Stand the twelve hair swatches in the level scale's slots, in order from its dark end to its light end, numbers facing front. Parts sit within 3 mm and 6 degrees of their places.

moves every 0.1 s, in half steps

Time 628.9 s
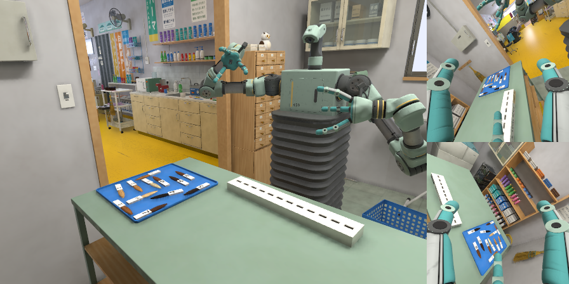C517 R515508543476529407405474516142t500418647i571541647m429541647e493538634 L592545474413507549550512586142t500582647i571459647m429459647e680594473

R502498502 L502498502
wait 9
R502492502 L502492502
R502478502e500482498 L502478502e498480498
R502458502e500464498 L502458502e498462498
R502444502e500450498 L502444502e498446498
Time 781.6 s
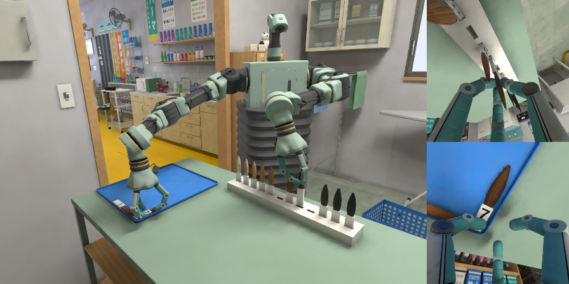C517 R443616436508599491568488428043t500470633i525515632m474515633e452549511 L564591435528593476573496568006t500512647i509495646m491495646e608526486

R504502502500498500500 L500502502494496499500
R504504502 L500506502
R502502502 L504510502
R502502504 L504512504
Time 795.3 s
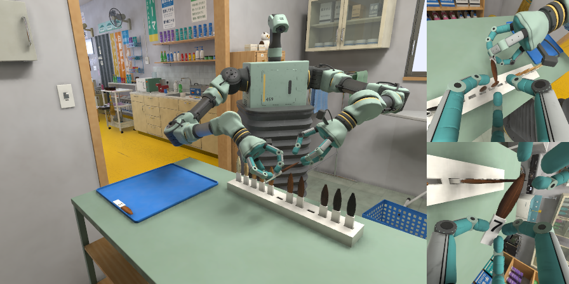C517 R543585431553556437494428431022t500475633i512509631m485510631e461570514 L566574441424564494447443563034t500526647i521487646m479488646e663539493

Rt500508496m499495500
hold
hold
hold
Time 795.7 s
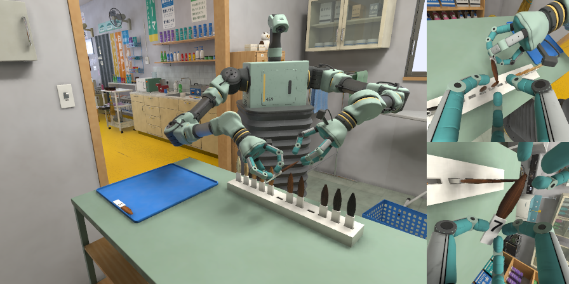C517 R543585431553556437494428431023t500476633i512509631m484509632e461570514 L566574441424564494447443563034t500526647i521487646m479488646e663538493

R500498502
hold
hold
hold
L492508497506500505500t500495500i497502500m504502500
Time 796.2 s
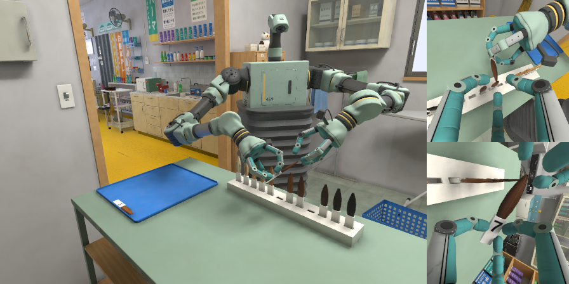C517 R543585431553556437494428431023t500476633i513509631m484509632e461570514 L566574441424564494447443563034t500525647i521487646m479488646e663538493

L481520492513498511500
L463530485515498515500t500495500i497502500m504502500
L450532480513498513500t500495500i497502500m504503500
L448526482509500507500t500495500i497502500m504503500
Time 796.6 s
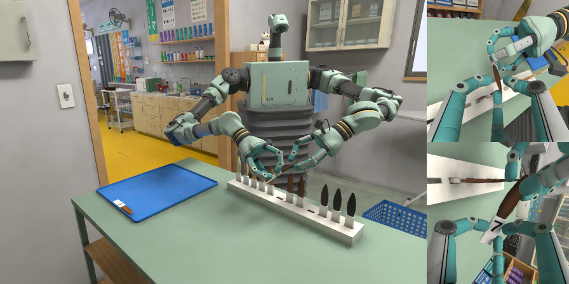C517 R543585431553557437494428431023t500476633i513509631m484509632e461570514 L560580438419559499451434558023t500518647i517490646m484490647e656544491

L457520486504500504500t500495500i497502500m504503500
L473508492t500495500i497502500m504502500
Lt500495500i497502500m504502500
Rt500508495i500494499m501496498 Lt500495500i496502500m504502500
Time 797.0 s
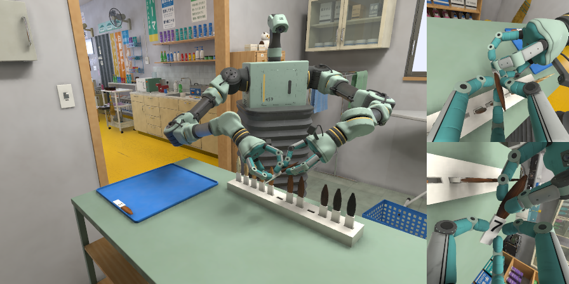C517 R542585431553556436494428431023t500476633i513509631m484509632e461570514 L555582436419558500452433557013t500513647i514492646m488493647e649546490

Lt500497500i496502500m504502500
Rt500507497i496496497m505497496 Lt500501500i496502501m500501500
Li498501500m500500499
Lt500495498i497502498m505503497
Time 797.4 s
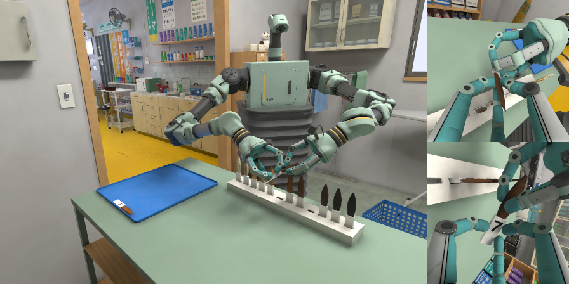C517 R543585431553556437494428431021t500476632i511510631m487510631e461570514 L555582436419558500452433557010t500513647i511493647m489493647e649546490

Lt500490496i494504495m510506495
Lt500492497i496504497m507505497
Rt500503499i499498499m500498500 Li496504497
Rt500500499i501500500m499500500
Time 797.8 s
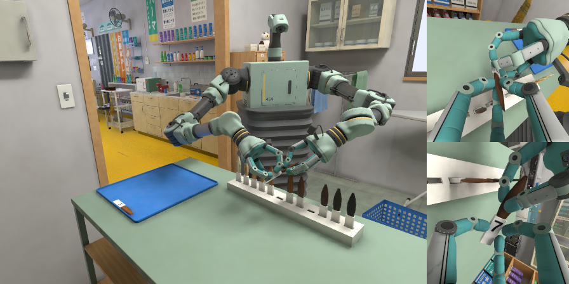C517 R543585431553556437494428431020t500476633i511510631m488510630e461570514 L555582436419558500452433557007t500511647i510493646m491494646e649546490

Rt500498500i502501500m498501500
Rt500497500i503501500m497502500 Lm505506497
R499494506t500496500i504502500m496502500
R491490513t500493500i511505501m491504501 L504496504
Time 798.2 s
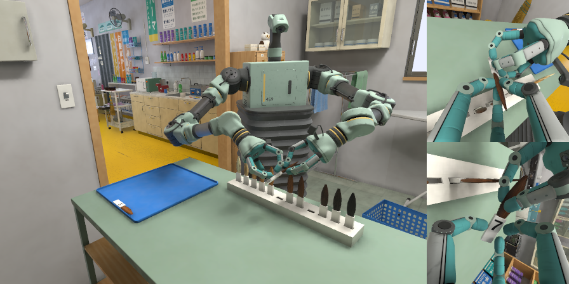C517 R542585431553556437494428431028t500472633i514512631m484512630e461570514 L555582436419558500452433557007t500511647i510493646m491494646e649546490

R472486521504502500500t500496500i511505502m491504502 L506494505498500498500
R446486529510504501500t500499500i510503501m492503502 L513490507494502497500
R415490535520508500500m495501501 L515486507487506491500t500492496i497505498m505506496
R387498540528514502500i503500500 L516484505479512484500
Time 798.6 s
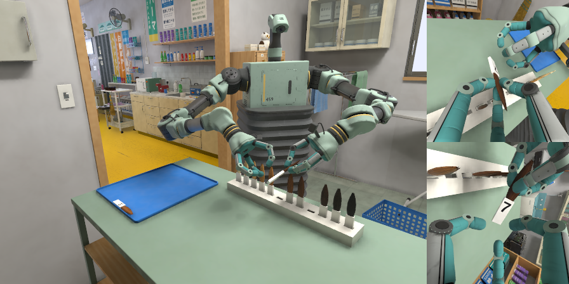C517 R532584436551561439491433426043t500470633i525515632m475515632e454565518 L557581436420561498451437560007t500511647i510493646m491494646e651545490

R365506540534518501500 L516482501470520476500
R353514537538520503500 L516482499461526471500
R346520535540522503500 L516484495455532464500i496505497m505507496
R346524533541524505500 L515482493450538456500i496506497
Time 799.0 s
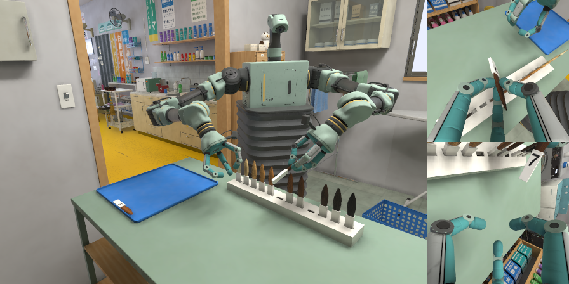C517 R506587442543574449482451415044t500470633i526515632m475515632e441551528 L560579435432573494453463580007t500511647i510493646m491494646e651538488

R346526531539526505500 L515482491447548448500
R346528529539528507500 L515482491447556442500m506507496
R346528529537530509500 L515484489450564436500
R348530529537530509500 L515486487454570434500t500491496
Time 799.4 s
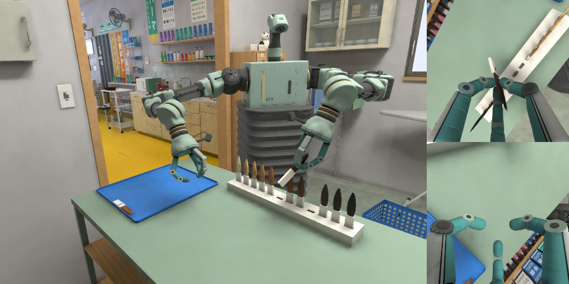C517 R479593447532586461469470410044t500470633i526515632m475515632e435542536 L563577433458590488478503597007t500511647i510494646m491494646e643527486

R348532529537530511500 L515490487460574429500m506508496
R348534527535532511500 L515494489468578428500
R350534527535532513500 L515498489476578428500
R350536527533532513500 L515504489484576429500
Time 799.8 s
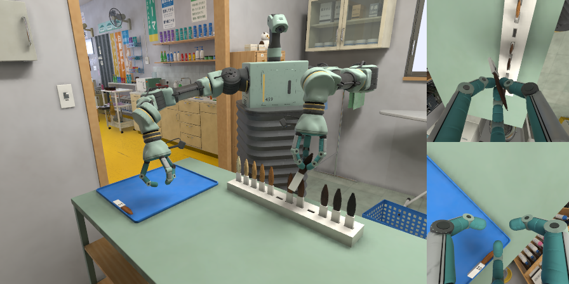C517 R452599452521595475453487412044t500470633i526515632m475515632e434539537 L566577430492598482529520594007t500512647i510494646m491495646e629519484

R352538527531532515500 L515510491490570433500
R352542525530534518500 L513516493497562438500
R356546524530534518500 L514526495502552448500
R363548522528532518500 L514538499504542457500
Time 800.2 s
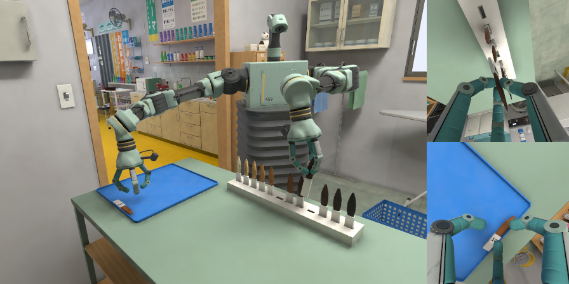C517 R425607456509599490437498422044t500470633i526515632m475515632e437541532 L568580428519596478565504576007t500512647i510494646m491495646e614519485

R385548520524526518500 L514548501503530470500
R413548515517520515500 L510552505502520480500
R445544513511514511500 L509546507
R473536508 L507534507
